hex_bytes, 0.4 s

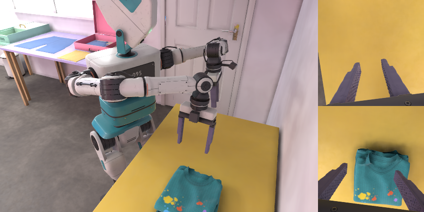R 127 617 674, -7 99 -13, 87 0 -50, 104. L 266 590 947, 13 99 -5, -38 1 -92, 46. Base. Camera 811, -1 54 84, 100 1 0

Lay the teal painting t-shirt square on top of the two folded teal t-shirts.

79B8865EA7EC73F769000800800800800800800A36800800800
